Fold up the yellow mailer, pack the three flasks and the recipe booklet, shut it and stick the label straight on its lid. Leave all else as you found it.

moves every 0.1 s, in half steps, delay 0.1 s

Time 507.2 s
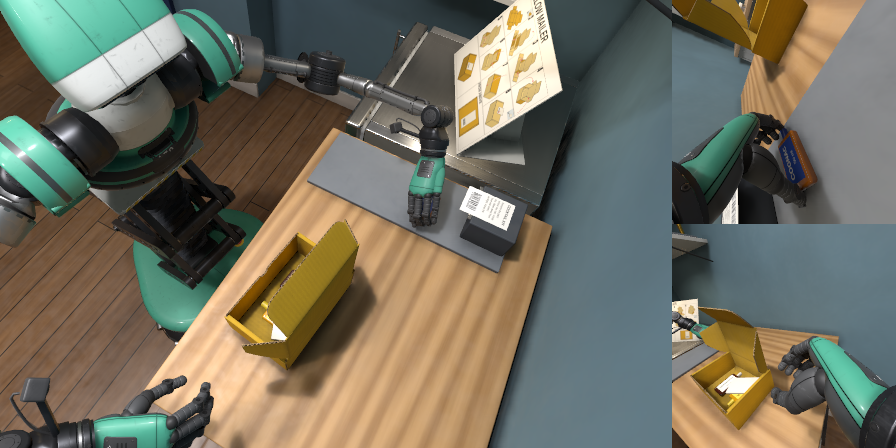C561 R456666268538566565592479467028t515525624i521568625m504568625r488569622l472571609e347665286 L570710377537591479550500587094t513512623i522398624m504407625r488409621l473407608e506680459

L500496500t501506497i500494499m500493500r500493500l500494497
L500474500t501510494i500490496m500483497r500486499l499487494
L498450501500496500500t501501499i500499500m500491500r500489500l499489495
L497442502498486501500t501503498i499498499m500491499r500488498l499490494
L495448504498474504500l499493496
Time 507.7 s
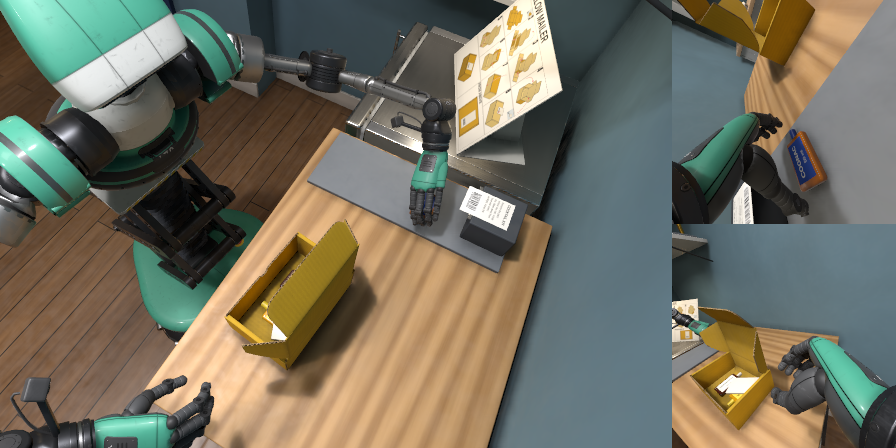C561 R456666268538566565592479467028t515525624i521568625m504568625r488569622l472571609e347665286 L570703377537591480548500588096t514519619i522391622m504393624r487394621l472397603e506678459

L494460505496460505500t501500500m500497499
L492468506498450507500i500500501r501500500l500498499
L492476506498446507500r500501500
L494478505498446507500i500502501m500501501r500502501l500502501
L495480504496446508500
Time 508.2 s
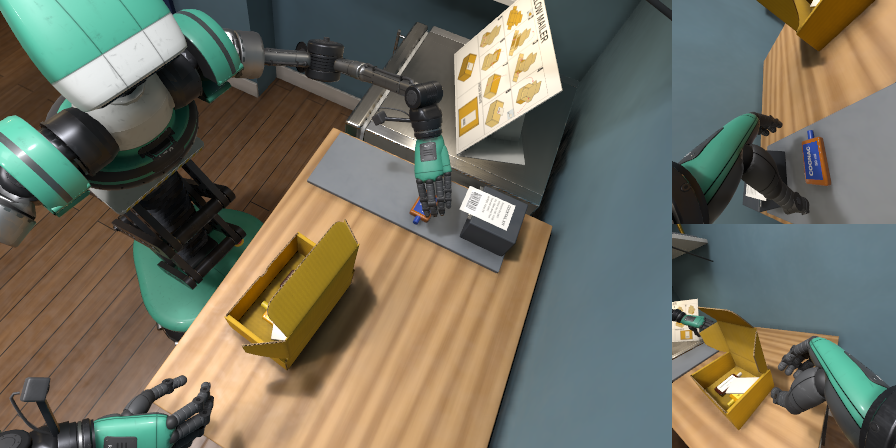C561 R456666268538566565592479467028t515525624i521568625m504568625r488569622l472571609e347665286 L568694378538592492512504599096t515519620i521390622m504390623r488390620l472392600e505675466

L497482502496444508500t500496503i500502501m500502501r500502501
L500486500498444507500t500497501i500503501m500501500e503488500
L502488499498446507500t500492502i500505502m500503500
L503490498496446508500t500497501i500501500m500501500
L504492495496446508500i500499500m500501501l500501501
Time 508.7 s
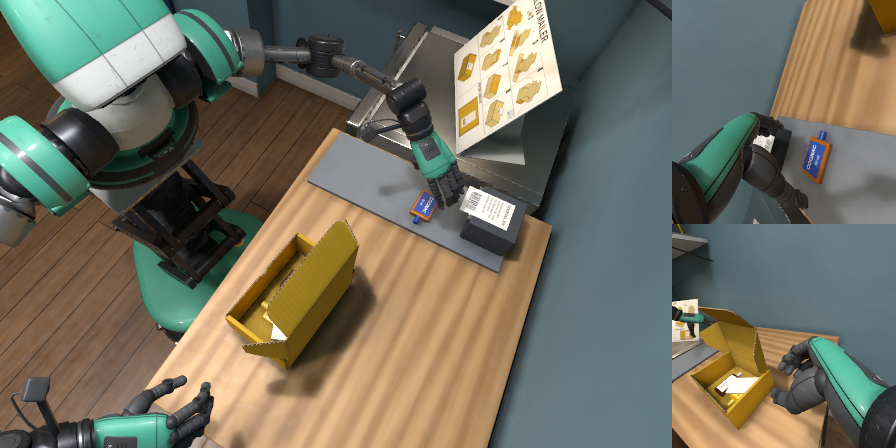C561 R456666268538566565592479467028t515525624i521568625m504568625r488569622l472571609e347665286 L568690379531595509457506590096t515513622i521395624m504393624r488392621l472394601e505673467

L508494494498446507500t500502500i500499500m500499500
L510496493498446507500t500496501i500503501m500502500
L508496494498446507500t499500500i500501500m500501500
L508496494498448507500i500498499
L505496496500468503500t500502500
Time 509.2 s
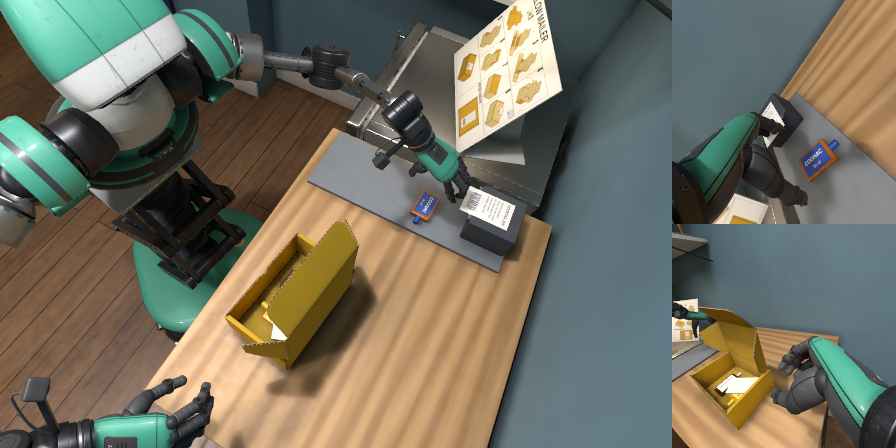C561 R456666268538566565592479467028t515525624i521568625m504568625r488569622l472571609e347665286 L569689378519597518421504561096t515511623i521399626m504394625r488392621l472395602e508673456

L502498499500490500500
hold
L498500501
hold
hold
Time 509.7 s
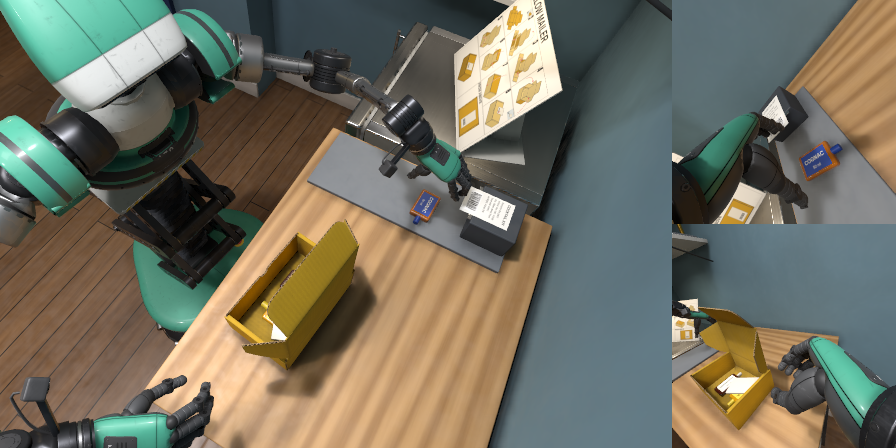C561 R456666268538566565592479467028t515525624i521568625m504568625r488569622l472571609e347665286 L570688378515597519413504549096t515513623i521398625m504394625r488392621l472395602e509673452

Lt500499500i500496499r500501501
hold
hold
Ll500501500
hold
hold
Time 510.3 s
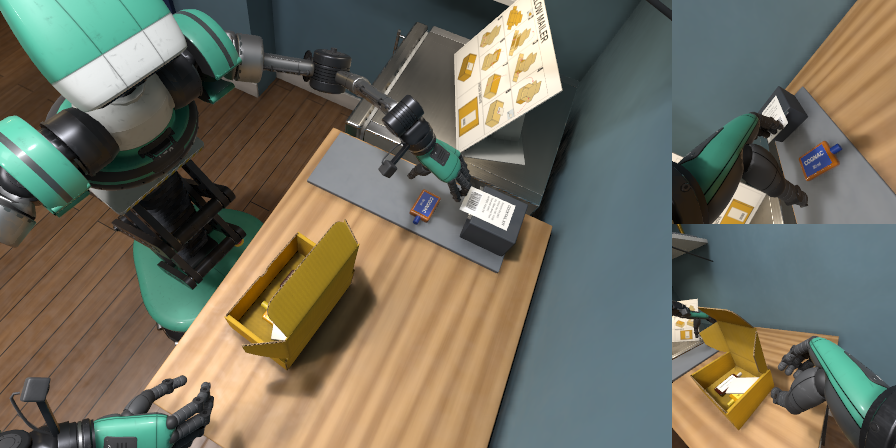C561 R456666268538566565592479467028t515525624i521568625m504568625r488569622l472571609e347665286 L570688378515597519413504550096t515512623i521394624m504394625r488393622l472396602e509673452

hold
hold
Ll500499500
hold
hold
Ll500501501
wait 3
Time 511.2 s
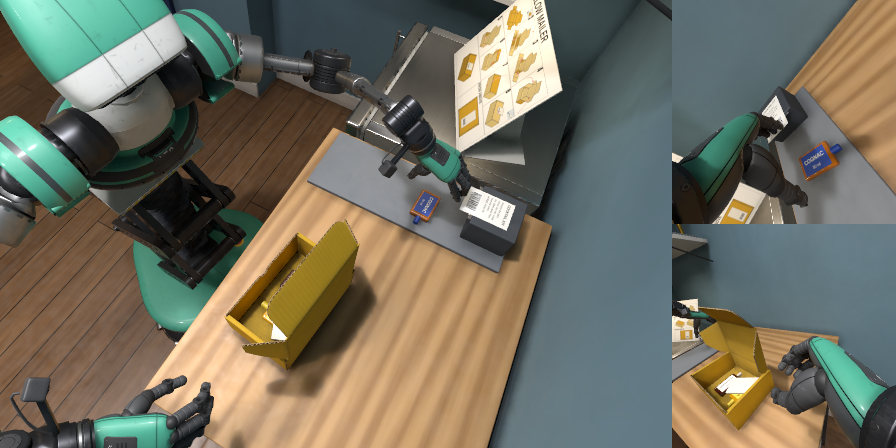C561 R456666268538566565592479467028t515525624i521568625m504568625r488569622l472571609e347665286 L570688378515597519413504550096t515512623i521394624m504394625r488393622l472396603e509673452

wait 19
L500508500t500498501i500503501m500502501r500503500l500501500
L498516501500502500500t500496502i500505502m500505501r500504500l500503501
L498520501r500504500
L498520501500502500500t500494501i500505501m500502500r500501500l500501501
L497520502500502500500i500503500m500504500r500504500
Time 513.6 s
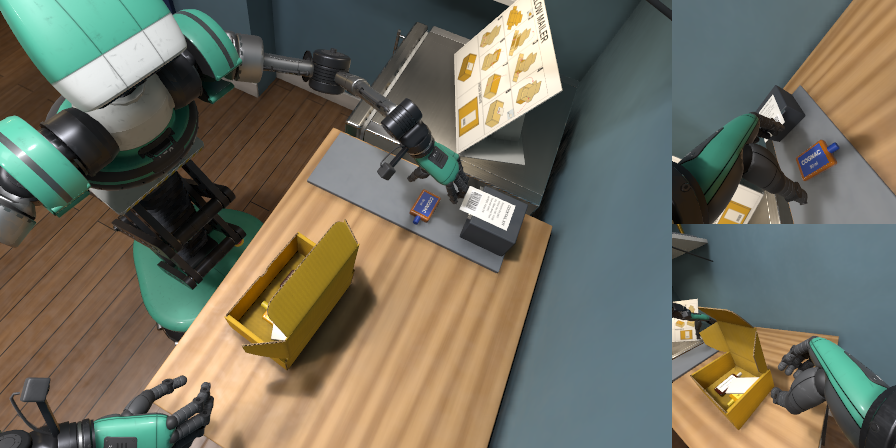C561 R456666268538566565592479467028t515525624i521568625m504568625r488569622l472571609e347665286 L570691378515597519414504550096t515509624i521398625m504398626r488397622l473402605e508674453

L497518502500502500500t500495500r500504500l499501500
L498520501500502500500m500504500r500504500
L500524500500502500500t500496500i501499498m500504500r500504500l500501500
L502528499i501501498m500504500r500504500l500502501
L502530499t500497501i500495499m500500499l500501501
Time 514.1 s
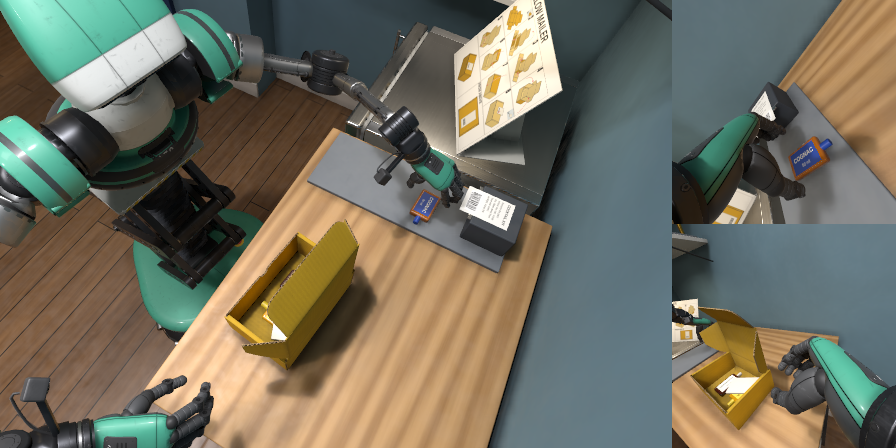C561 R456666268538566565592479467028t515525624i521568625m504568625r488569622l472571609e347665286 L569697378516597519415503552084t516502624i521404627m504403626r488402622l472403606e507676455

L502532499t500490501i500497501m500502500r500503500l500502501
L502530499t499496500i500504499m500504500r500504500l500505502
L502530499t499499499i500509499m500505500r500504500l500502501
L502528499t500500499i500507499m500505500r499505500l500505502
L500526500t500498500m500505500r499505500l500504501
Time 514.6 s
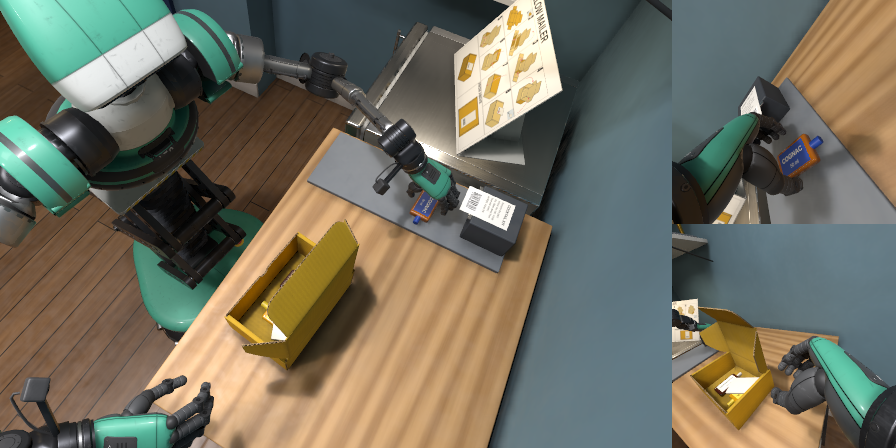C561 R456666268538566565592479467028t515525624i521568625m504568625r488569622l472571609e347665286 L570705378515597519415503552073t515495625i521406626m504407625r488407622l472407608e506679456

L498524501t500494500i500507500m500507500r500507500l500507501
L500514500t500489500i500511500m500511500r500510500l500510500
Lt500490500i500511500m500512500r500512500l500513500
Lt500489500i500512500m500512500r500512500l500512500
Lt501490500i500507500m500505500r500505500l500506500
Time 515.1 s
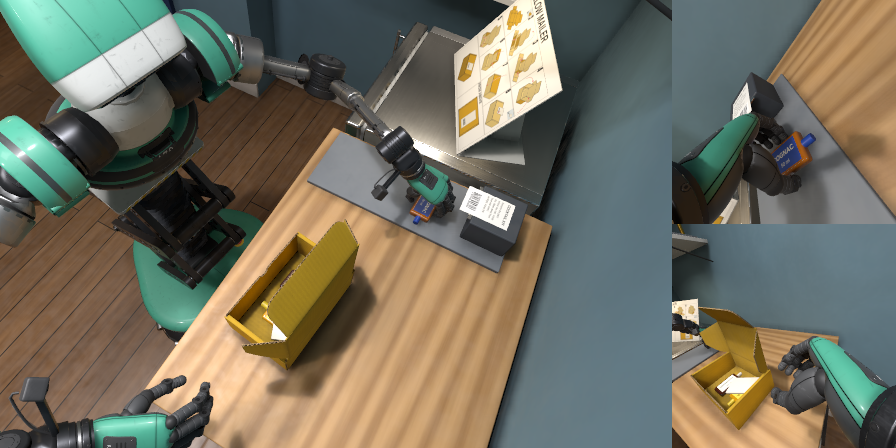C561 R456666268538566565592479467028t515525624i521568625m504568625r488569622l472571609e347665286 L570710378516597519415503552054t514490625i521420626m504420625r487420622l472420609e506681456

Lt501501500i500506500m500498500r500505500l500503500
Lt501495499i500502499m500501499
Lt502488499i500505499m500504499
L498500501t502481498i500507499m500506499l500501500
L498486501i500507499
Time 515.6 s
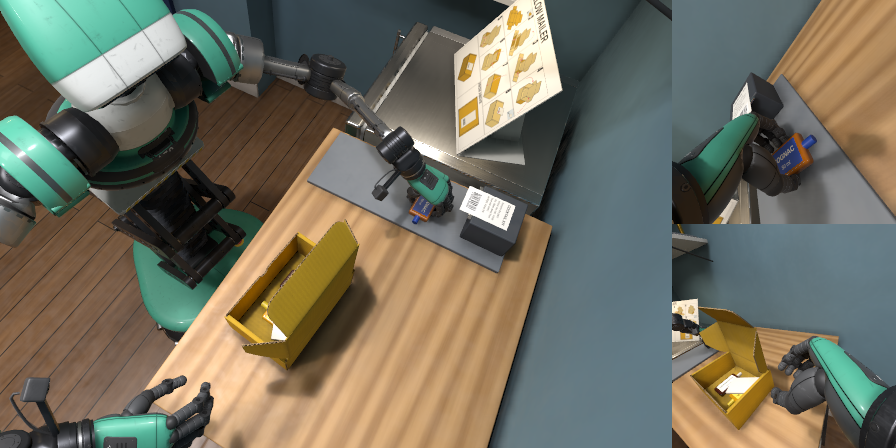C561 R456666268538566565592479467028t515525624i521568625m504568625r488569622l472571609e347665286 L570710378516597519415503552050t514489624i521425625m504424625r487427622l472427609e506681456

L498468501t502480497i500510498m500507499r500503499l500503500e506484501
L492440503t500481497i499512498e507474502
L483418508t500482497m500508498
L470404510500506500500
L456410508500516500500
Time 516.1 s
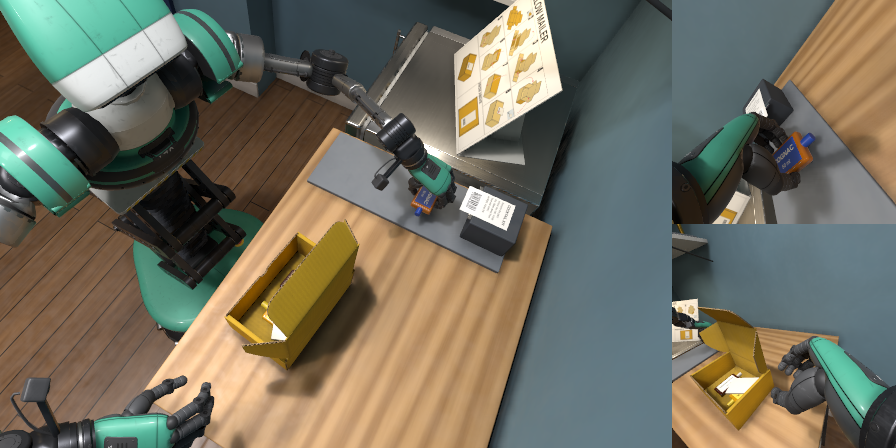C561 R456666268538566565592479467028t515525624i521568625m504568625r488569622l472571609e347665286 L568699378516597519415504552047t515487624i521425626m504425626r487429621l472430609e507676457

L437438500500534500500
L420470490500552500500
L414490485501560502500
L412496483501562502500
L412500483500562500500e489496536
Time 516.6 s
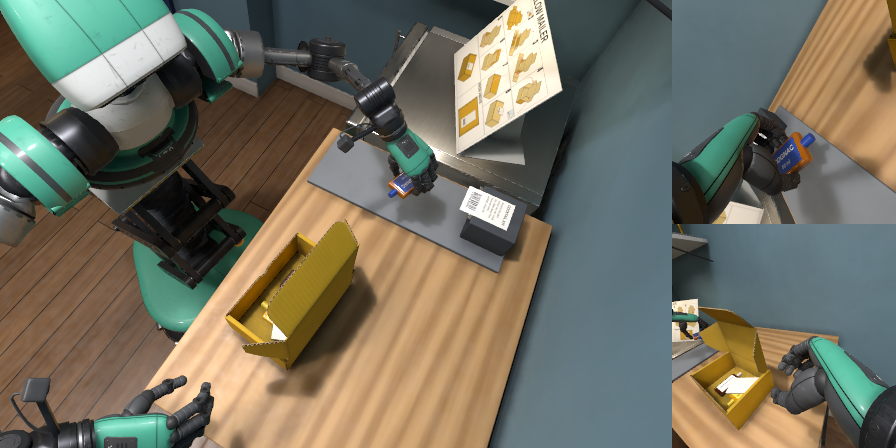C561 R456666268538566565592479467028t515525624i521568625m504568625r488569622l472571609e347665286 L553685377521597513434504575047t515487624i521425626m504425626r487429621l472430609e506673464

L412500483500562500500
L412498483501562502500
L414500482500562503500
L414500479498560501500t499481497i500511498r501500500
L412500473500560500500
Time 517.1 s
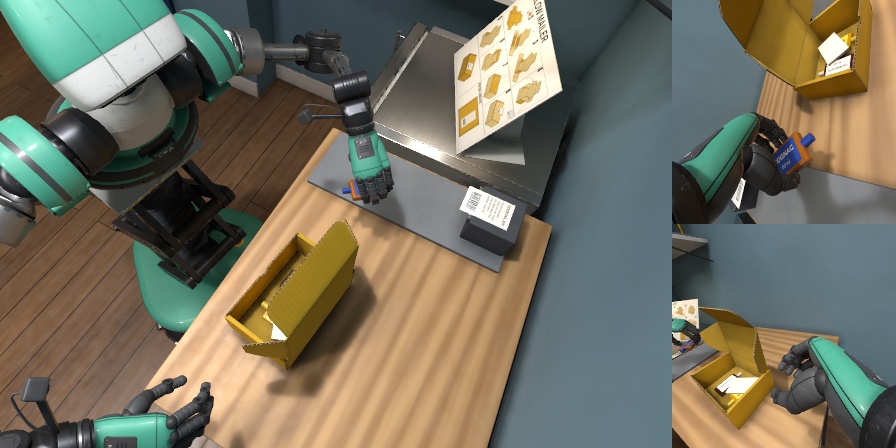C561 R456666268538566565592479467028t515525624i521568625m504568625r488569622l472571609e347665286 L527684372525597499491503600047t515487624i521425626m504425626r487429621l472430609e504673471

L410500460501558502500
L412500443501552502500
L420502427501542502500
L430502417498532501500
L437502410498524501500
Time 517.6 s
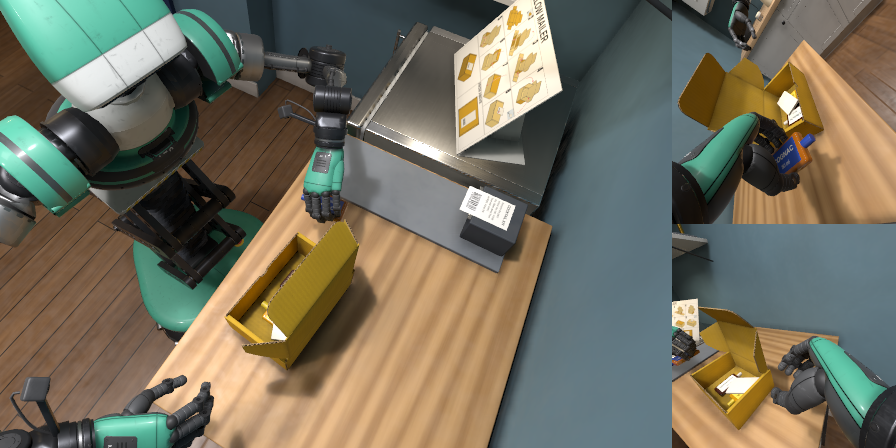C561 R456666268538566565592479467028t515525624i521568625m504568625r488569622l472571609e347665286 L504684359522597488539503592047t514487624i521425626m504425626r488429621l472430609e506678458

L440500407500520500500e504498402
L443500408500518500500
L446502405498516501500
L461506402498512501500
L478508397
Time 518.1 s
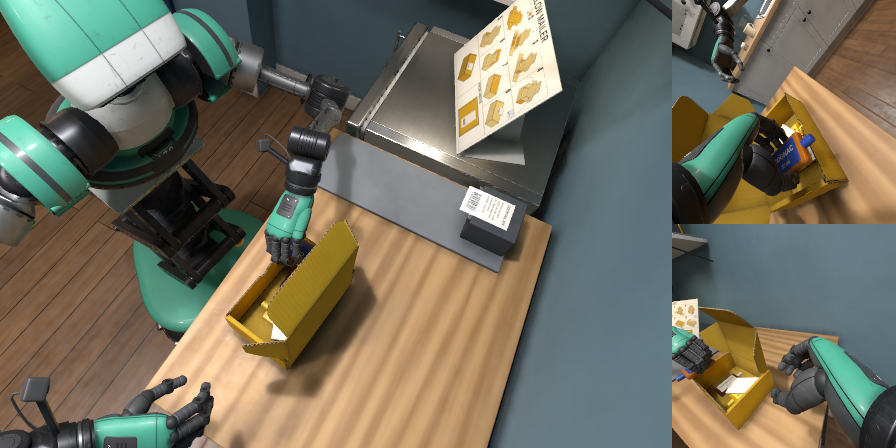C561 R456666268538566565592479467028t515525624i521568625m504568625r488569622l472571609e347665286 L488685333518597484556503583047t514487624i521425626m504425626r488429621l472430609e507678431

L491510392497502500500
L497510400
L500506437
L502502479
hold
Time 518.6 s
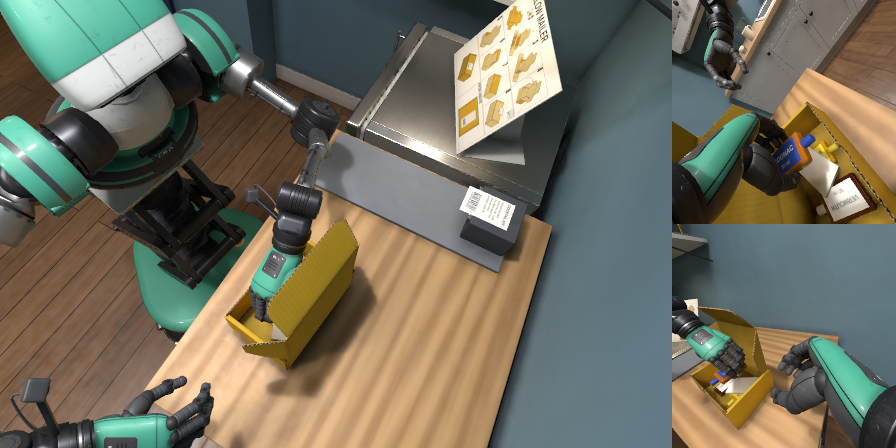C561 R456666268538566565592479467028t515525624i521568625m504568625r488569622l472571609e347665286 L484688308517597484559503581047t514487624i521425626m504425626r488429621l472430609e500674409

hold
hold
hold
L506536501t501482497m500508497r499500500
L510572503
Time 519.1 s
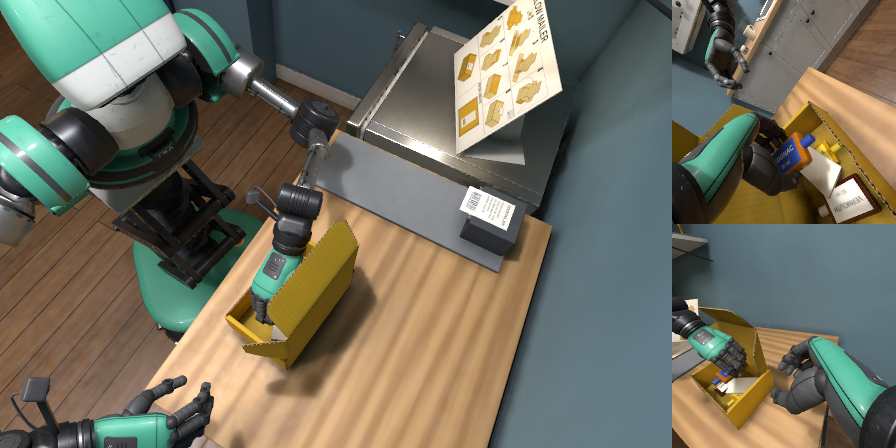C561 R456666268538566565592479467028t515525624i521568625m504568625r488569622l472571609e347665286 L485688308518597483559504581047t514487624i521425626m504425626r488429621l472430609e500674409

L508576504500502500500
L504558502
L500542500
L500530500t501486499i500508499m501506499
L500516500t500495500i500503500m500502500
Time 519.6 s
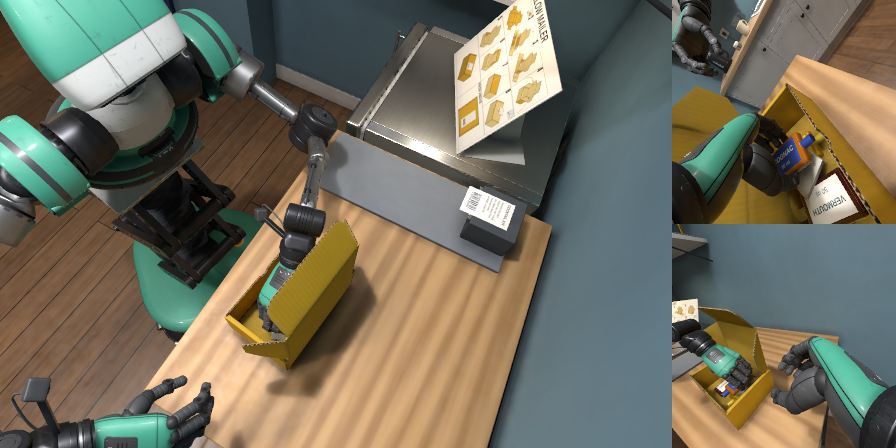C561 R456666268538566565592479467028t515525624i521568625m504568625r488569622l472571609e347665286 L486705308518597483559504580047t514487624i521426626m504425625r487429621l472430609e499683413

L501506502t500501500i500499500m500499500l500499500
Lt500501500m500498500r500498500l500498500
Lt500501500i500498500m500498500r500497500l500497500
Lt500502500i500498500m500498500r500496501l500497500
Lt500505500i500492500m500493500r500491501l500493500
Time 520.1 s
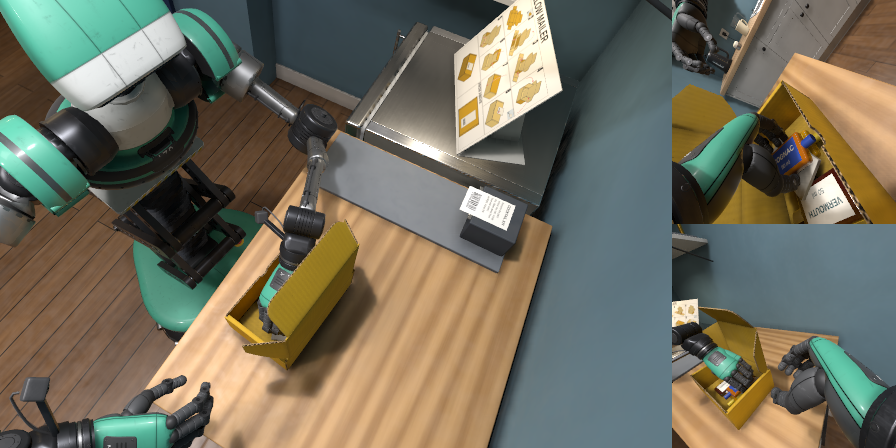C561 R456666268538566565592479467028t515525624i521568625m504568625r488569622l472571609e347665286 L486706308518597482559504580051t514489624i521424626m504423625r487428620l472428609e499684414

Lt501507500i500492500m500492500r501485501l500488500
Lr501489500l500488500
Lt502505500r500495500
Lt503503500l500496500
Lr500501500
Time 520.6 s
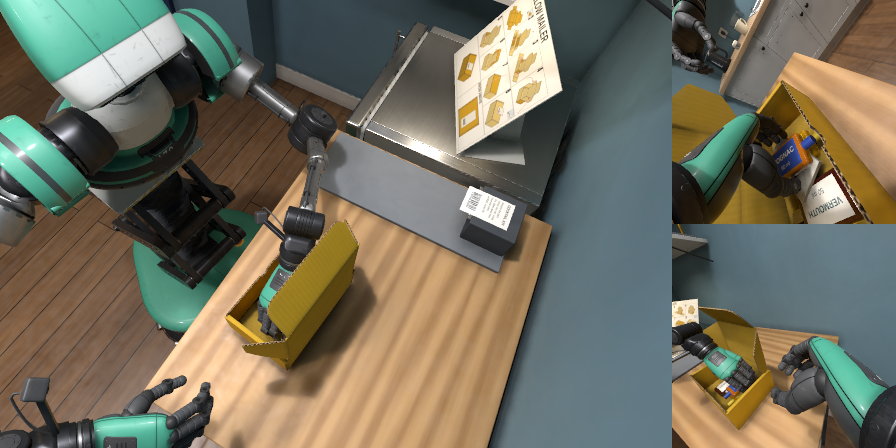C561 R456666268538566565592479467028t515525624i521568625m504568625r488569622l472571609e347665286 L486706308518597483559503580065t513495624i521415626m504415625r487414622l472413609e499684413

Lt504501501
L498494501
L498468501t504500501e508480497
L498438507t502498500
L494414519501498502500t499496500
L492410539505494504500
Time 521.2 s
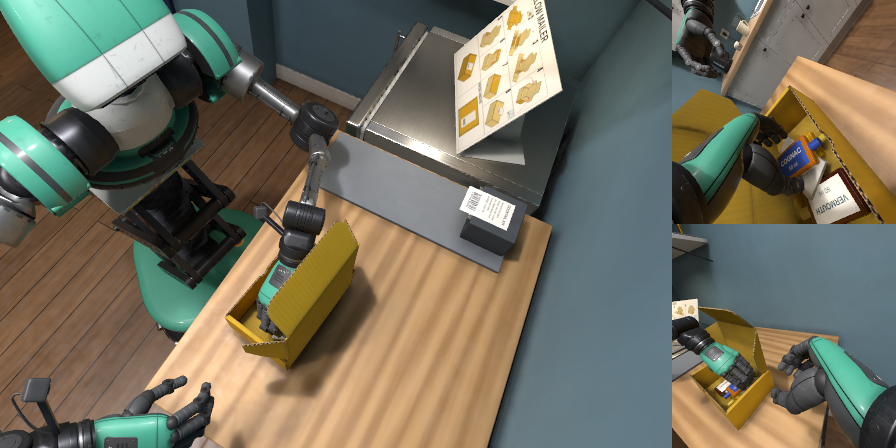C561 R456666268538566565592479467028t515525624i521568625m504568625r488569622l472571609e347665286 L486700309518597483559503580065t517496625i521415626m504415625r488414622l472412609e500680413

L499430568508486507500t498497500
R503500500503500500500t500498500i500502500m500503500r500503500l500502500 L507452592511480514500
R513502500510498500500 L514464602514474525500
R521504502517494500500t500496500i500504500m500504500r500504500l500504500 L519468596515470534500t500501500i500499500m500499500r500499500l500499500
R523506500520494500500 L521474584514468542500t500500499l500499500
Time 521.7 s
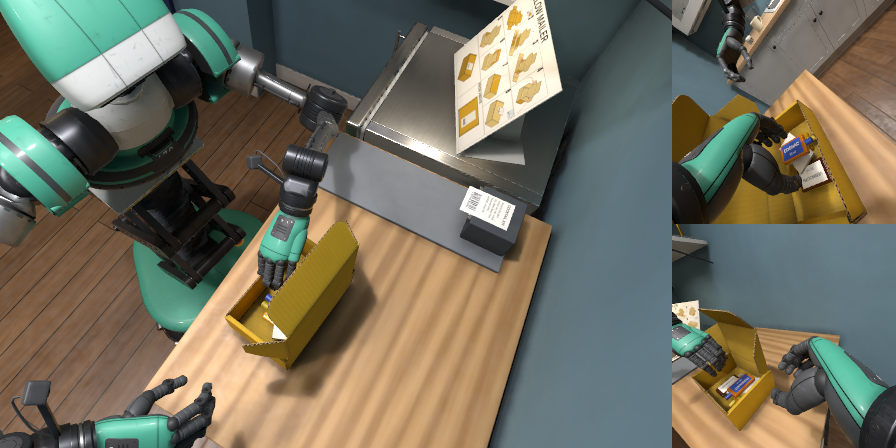C561 R457666268538564566592480466030t515525624i521569625m504570625r488570622l472572609e349666286 L486683325511599490549503587062t515492625i521415626m504415625r488414622l472412609e505676423

R522506499521494502500t500495500i500504500m500504500r500503500l500504500 L521480574513466548500l501500500
R523504500521494502500 L522482569513466550500l500501500e505514566
R523504500520496500500t500496500i500504500m500504500r500504500l500504500 L523484568511466552500t500501500
R523506500520496500500 L528486567511466552500
R523506500520494500500t500496500i500504500m500503500r500504500l500504500 L532486566510466553500l500499500
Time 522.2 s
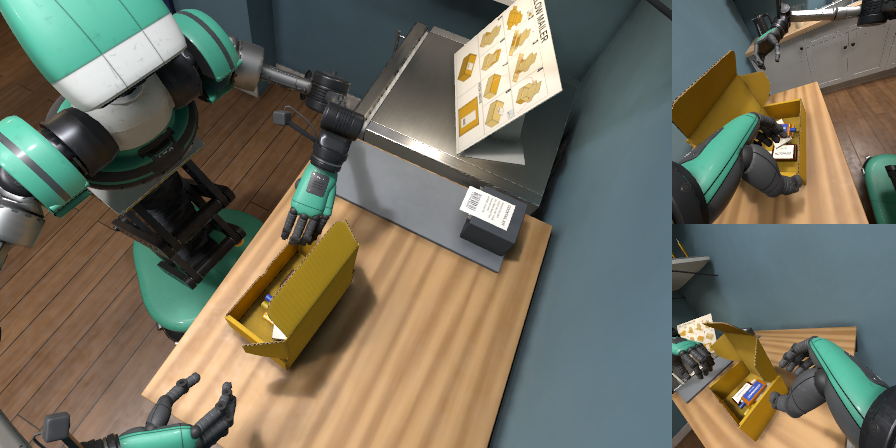C561 R463667269533549580594487469041t515519624i521575625m504575625r488575622l472578609e359671284 L490676348468595499515507599062t515492624i521414626m504414625r488414622l473412609e507679442

R523504500520494500500 L545488564507468552500
R523504500520494500500t500496500i500503500m500503500r500504500l500503500 L563490558504470552500t500501500i500498500m500499500r500499500l500498500
R521506502520494500500i500503500m500503500l500502500 L586494548500474550500l500499500
R523506500520496500500t500497500i500503500m500504500r500503500l500503500 L600496533496478545500t500502500m500498500r500498500
R523506500521496502500t501497500i500503500r500503500l500503500 L601498502493482538500t500501500m500499500
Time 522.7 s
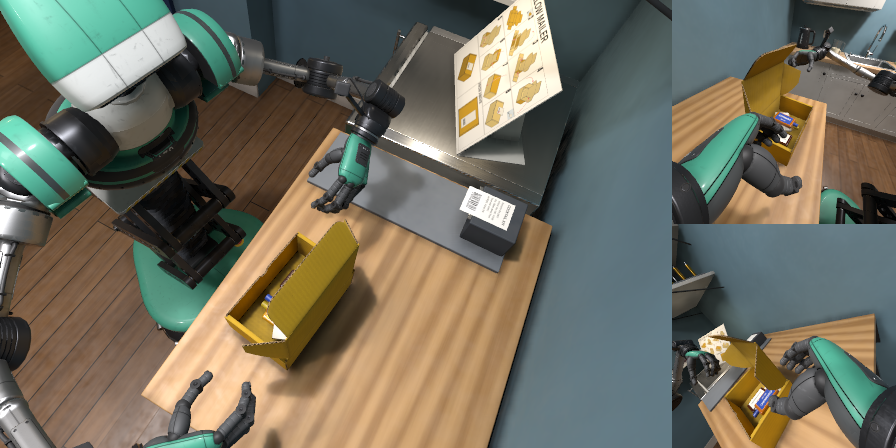C561 R469668269528533590596493473051t514514624i521580625m504580625r488581622l472582609e369674284 L504672364429569487483501599065t515493624i521413626m504413625r487413622l472410609e504684458

R523506500521494502500t501497500i500503500m500503500r500503500l500503500 L590498467494488529500
R523506500520494500500t500496500i500503500m500503500r500503500l500503500 L570498430498494517500
R523506500522494499500i500503500r500503500 L555498406499498506500t500499500i500501500m500501500r500501500
R521506502522496499500t500496500i500503500m500503500r500503500l501501500 L548496397500500503500
R520506503517496500500l501501500 L540496410
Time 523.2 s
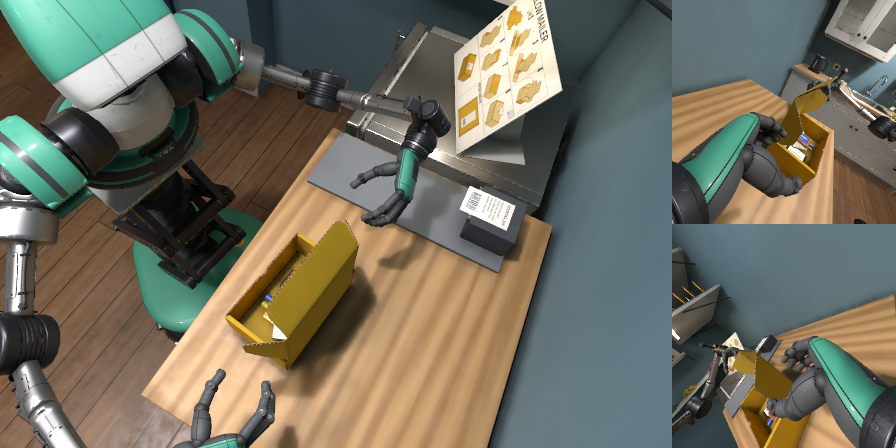C561 R476668270523514596597499477060t515509624i521584625m504584625r487585622l472587609e380677285 L527672353417550477473500596066t515494624i521413626m504413625r487412622l472410609e507681442

R511502502510498500500m500502500l500501500 L520498447
Ri500501500r500501500l500502500
hold
hold
L499500498500500500500
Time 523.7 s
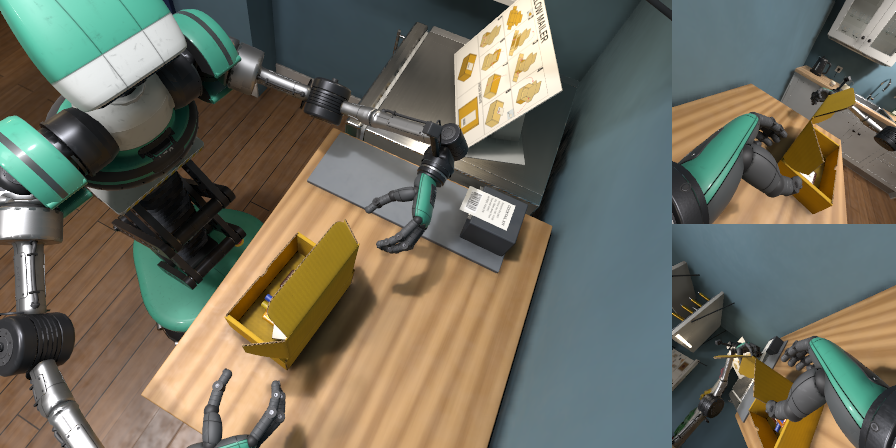C561 R478669270521506597598501478065t515507624i521587625m504587625r487587622l472590609e384678286 L532671341416549477473499596065t515493624i521413626m504413625r487412622l472410609e507674428

hold
R499502498
hold
hold
R518498521500498500500t500502500i500498500m500499500r500499500 L483498478500498500500t500499500m500501500r500501500
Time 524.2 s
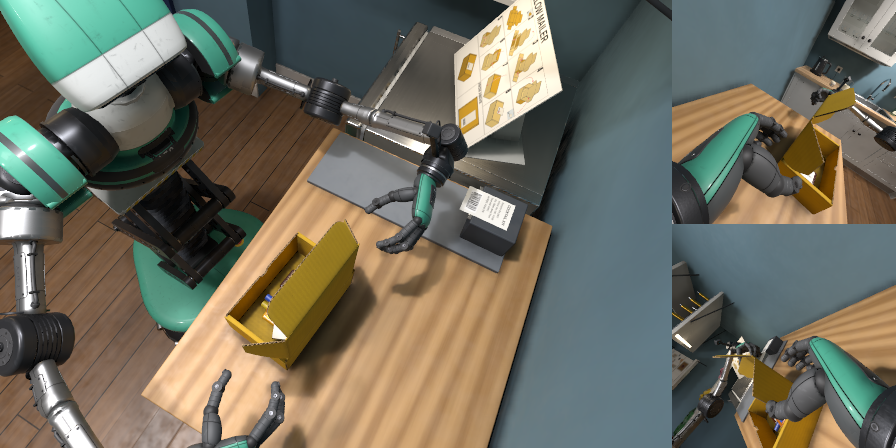C561 R478669270522506597598501478065t515507624i521587625m504587625r487587622l473590609e384678286 L532672341416549477473499596065t515493624i521413626m504413625r487412622l472410609e507674428

R537500540t500505500r500497500l500497500 L469498456t500496500r500503500l500503500e496504491
R540500547500498500500t500512500i500494500m500497500 L462500449500498500500t500487500i500505500m500503500
R533500548499498498500t500503500i500498500m500499500e501506502 L459500456t500498500i500499500m500501500
R519498548t500498500m500498500 L458500467499498498500t500491500i500504500m500504500
R508498547499500498500 L459500478t500505500i500500499m500501500
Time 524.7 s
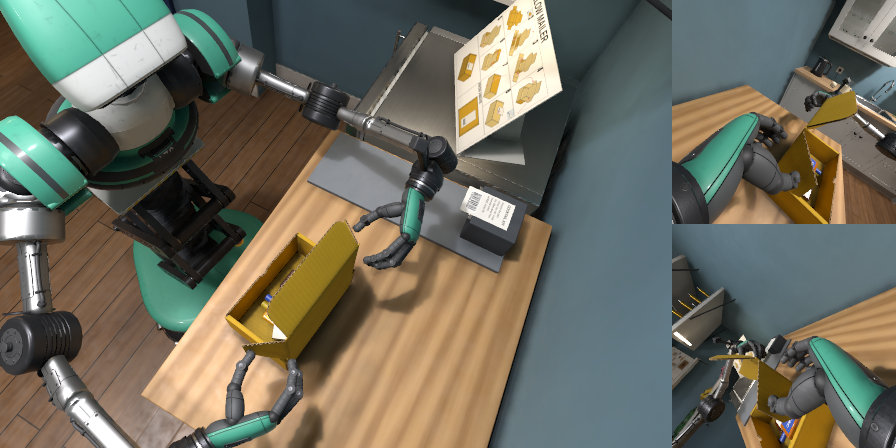C561 R486669279520507598598500480054t515515624i521582625m504585625r487585622l473587609e386680287 L524671331416549476472499596054t515485624i521416626m504415625r488415622l473413609e506675425

R504500545496500495500t500496500i500501500 L458500484496498495500t500505500i500501500
R502502539492500489500t500497500 L462502486493500490500t501507500
R493504530487500482500 L468504497487500482500t501505500
R483506520483500478500 L472506509485500476500
R478508517481500474500t501499501 L473506518481500474500
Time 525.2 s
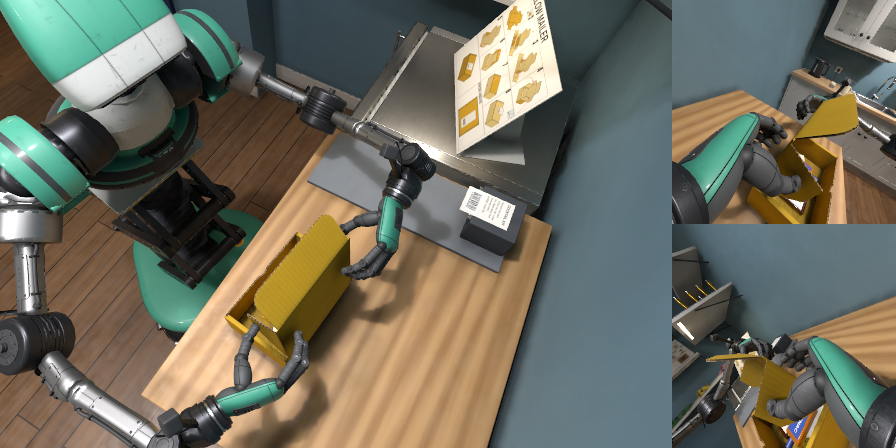C561 R486670290520511597598491481060t515509624i521584625m504584625r487585622l473587609e380684288 L514672326421555472472507596061t514492624i521416626m504416625r488415622l472413609e505681428

R478508517481500474500t500500501 L476508518481500474500t501499500
R478510517482500473500 L475512516481500474500r500502500l500502500
R479514516482500473500t500501500 L476514515481500474500t500493500i500503500m500502500r500506500l500506500
R481516514481498474500t500503500i500497500m500499500r500495500l500495500e488530514 L478516514481500474500t500491500
R482516516481498474500t500507499i500495500m500498500r500494500l500494500 L479518516482500473500i500504500
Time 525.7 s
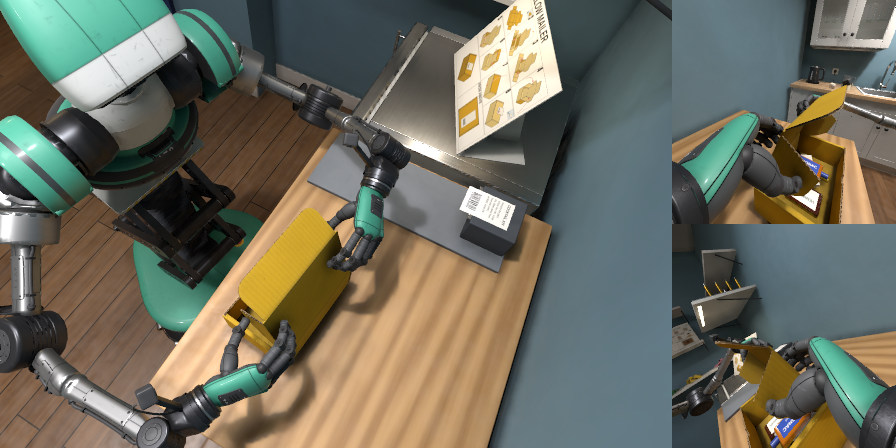C561 R481673294525522594592464484061t515508625i521585625m504584625r487585622l473587609e374689290 L508675331436567461476531592061t515492624i521415626m504417625r488417622l473416609e503689438

R484518515482500473500 L479520516482500473500i500505500m500502500r500502500l500502500e487522540
R482520513482500473500t500506500i500494500m500498500r500497500l500497500 L480520513481500474500m500503500r500502500l500502500e486520538
R482520513482498476500t500506500i500493500m500496500r500496500l500497500 L481522512482500476500r500502500l500502500
R486522511482498476500l500497500 L484524512482500476500t500497500r500502500l500502500
R488524511481500474500r500499500l500497500 L486524511481500474500t500498500r500502500l500502500
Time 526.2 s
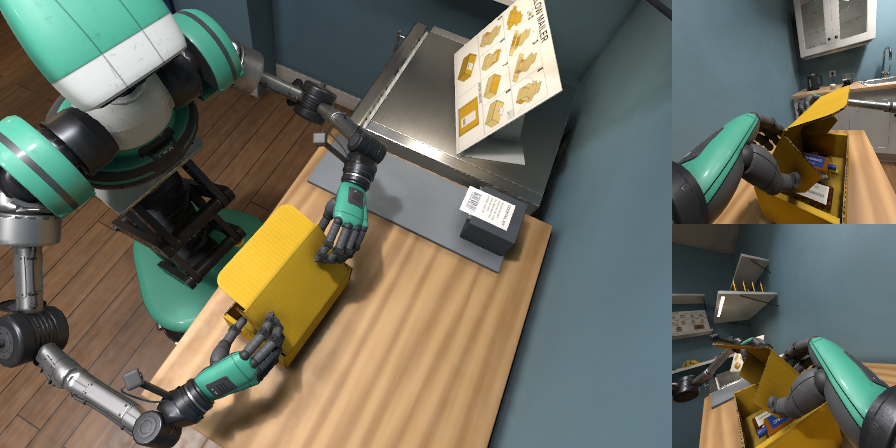C561 R476678297531532590580441493053t515514624i521582625m504582625r487578622l473579609e370696293 L503680334454573449486551585054t515487624i521417626m504421626r488422622l473421609e499696449

R488524511482500476500t500501500r500499500 L484522509484500475500m500501500r500502500l500502500
R492514506489498486500i499498500 L489514506491500484500r500502500
R497506502t500499500 Lt500499500
Rt501499500i500499500m499500500
Rt501499500
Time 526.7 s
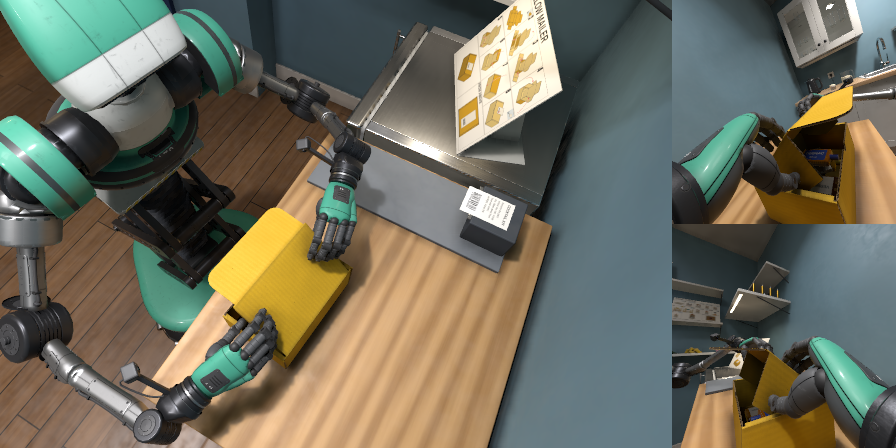C561 R474683299537537585569428501050t515515624i521580625m504580625r487577622l473577609e370700296 L501684336467573440496562578052t514487624i521418626m504422626r488425622l473423609e495700454

Rt501499500 Lt500499500
R498498497501500502500i500499500 L500500500i500501500
R488490477504500505500t501500500 L502498506
R476480455507500510500t500499500i500501500m500501500r500501500l500501500 L504496515502500503500
R466466448506504515500t500498500i500503500m500502500r500504500l500503500 L502496519504498505500
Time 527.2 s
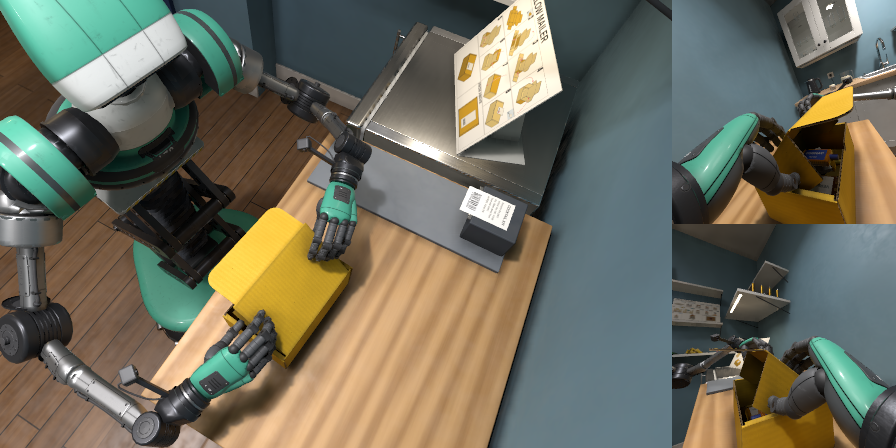C561 R473682297536536586570429501052t515513624i521580625m503580625r487577622l473577609e369699295 L501684336466573441496562578053t514488624i521418626m504422626r488425622l473423609e495700455

R460454450501512522500t500493500i500507500m501507500r500511500l500511500e456454475 L502496519
R452438459494524532500t500494500e422432473 L500498513501500502500t501503500i500499500m500494500r500490500l500493500
R448424471488534541500t500499500i500501500m500502500r500503500l500506500e399410476
R456424495483538540500t500499500i500501500m500501500r500501500l500502500e396394485 Li500500499
R470432517476540535500t500502500i500498500m500498500r500498500l500499500 Ll500497500
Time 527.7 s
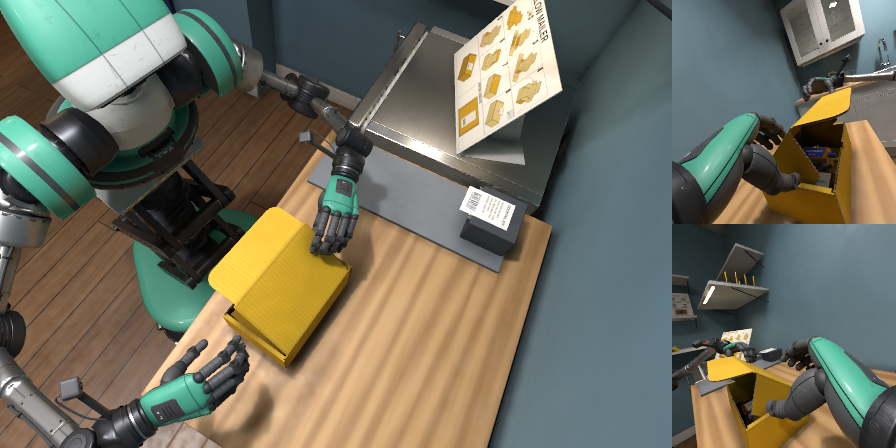C561 R463671285538544581583445490063t515507624i521586626m504586625r487587622l472587609e354684289 L502684340465573442493560580056t515488624i521416626m504419626r488420622l473419609e495700458

R488446541468540531500 Ll500497500
R504460562463538528500t500503500i500498500m500497500r500498500l500497500
R512466573461536524500t500504500m500499500r500498500
R518470577461538524500t501512499i500494500m500497500r500496500l500497500
R530480580461538524500t500503500i500496500m500497500
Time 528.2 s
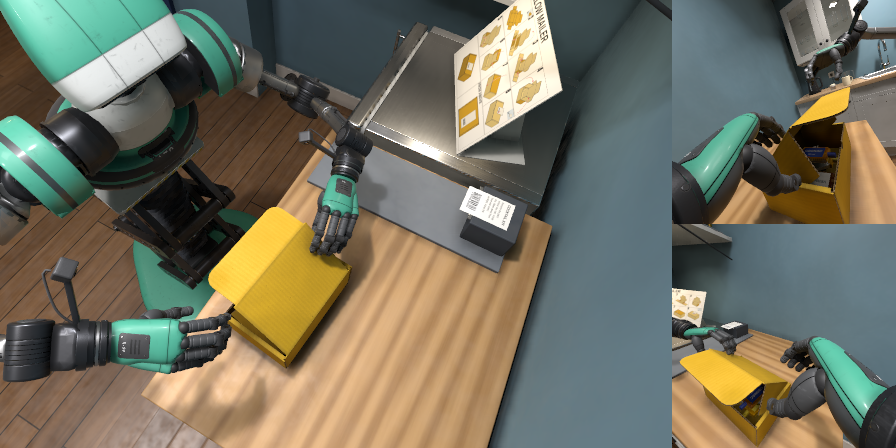C561 R459657295544578544589468468058t515511624i521584626m504583625r487584622l472585609e338660290 L502684340465573442493560580060t515490624i521415625m504416625r488416622l473414609e495700458

R548488584462538523500t500509499i500494499m500496499r500497500l500497500 Li500502501
R563498588465534524500t499498500i500499500m500498500 Li500503501
R571506592468528524500t500502500i500498500r500498500l500498500
R574512595470526523500t500497501m500498501
R567514590471524522500i500499500m500498500e664438539
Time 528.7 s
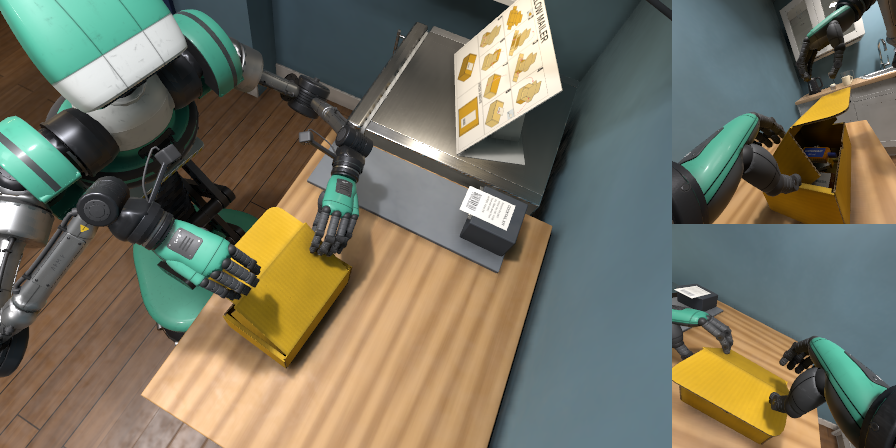C561 R472656317532595502583473451047t515517624i521578625m504580625r487580622l472581609e379664282 L502684340465573442494560580059t515490624i521416626m504416625r488416622l473413609e495700458

R542510556482514516500e594448532
hold
L498498497500500500500i500503500
R496502498
R500504503 L498500501
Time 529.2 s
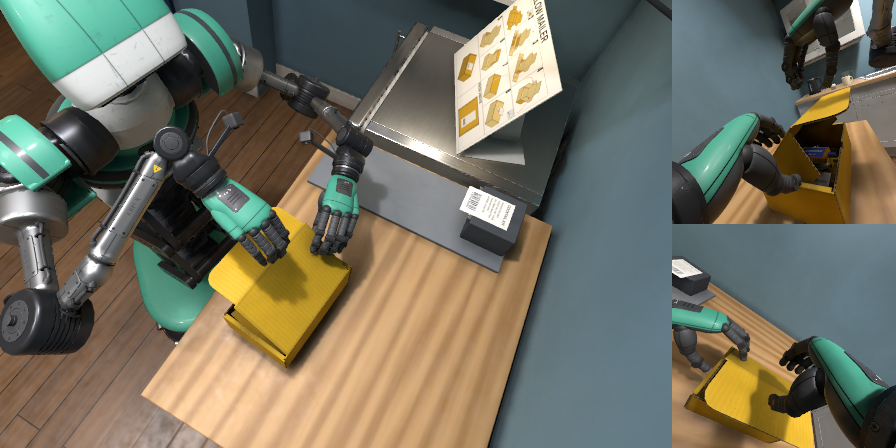C561 R481658328521597485579474445047t515516625i521577625m504578625r487579622l472581609e402655288 L502684340465573442493560580059t515490624i521415626m504416625r488416622l473413609e495699458

R500518507499498498500e489498496
R497534510498498497500e481494492 L502500499501500502500t500503500i500499500m500498500r500497500l500497500
R496540505499500498500e485502494 L515494486512500506500i500499500m500497500l500498500
R498538501501500502500 L531488474521502512500i500499499l500498500
R502524499 L539490468526502515500t500504500i500495500m500496500r500496500l500498499
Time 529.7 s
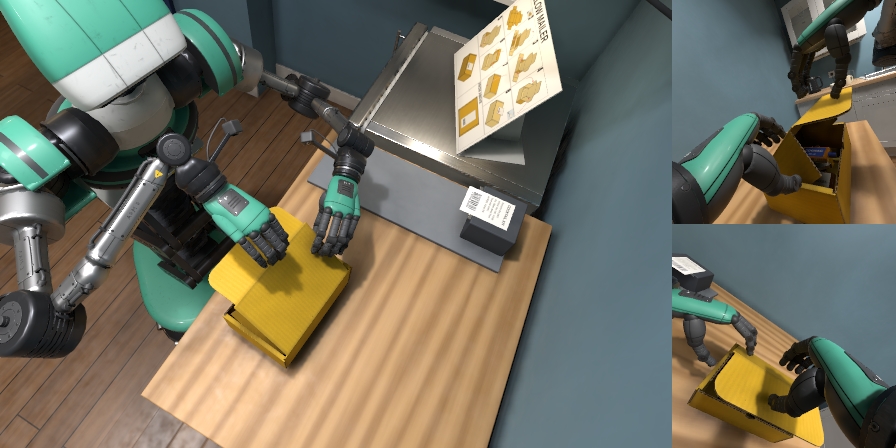C561 R480664330523596485579472446047t515516625i521577625m504578625r487579622l472581609e399655287 L503683339463574444492557582062t515492624i521415626m504414625r488413622l472411609e497699456

R502510499501500502500 L535500466529504516500t500502500i500496500m500498500r500498500l500499500
Rt500500499 L534510465533508518500t500506500i500493500m500494500r500494500l500495498
L532520463536510521500t500503500i500498500m500498500r500498500l500498499
L531526462534510522500t500507500i500493500m500493500r500493500l500495498
L528530464533510520500t500503500i500498500m500498500r500498500l499496499
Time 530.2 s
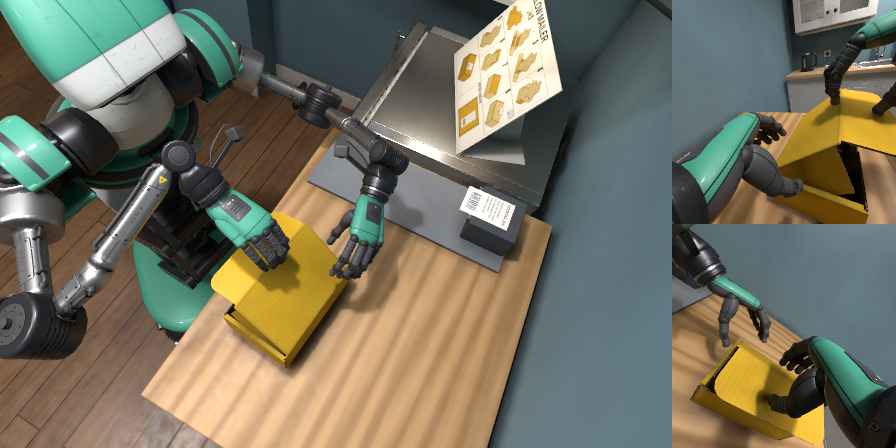C561 R480667330521597486580474446047t515516624i521577625m504578625r487579622l472581609e399656287 L512685330447579470490530595074t515497624i521409625m504409626r487408622l473409608e503688436

L520538473529510518500t500507500i500493500m500493500r500493500l499493497
R500502500 L509544486523508518500t500503500i500497500m500497500r500497500
R505516496499500498500 L499548496518508514500t500507500i500495501m500493500r500493500l500494497
R511530492t500501501 L494548502513508510500i500496500
R516536488499500498500 L497532502506504505500
